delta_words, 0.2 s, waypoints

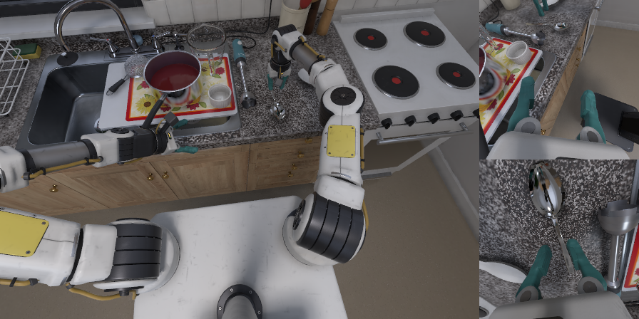R 138 651 639, 0 100 0, -99 0 -13, 24. L -150 566 357, 62 60 50, 36 35 -86, 72. Camera 733, 0 89 45, 100 0 0

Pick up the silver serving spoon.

R right 1 down 36 tipaway 0 L right 0 tipaway 0
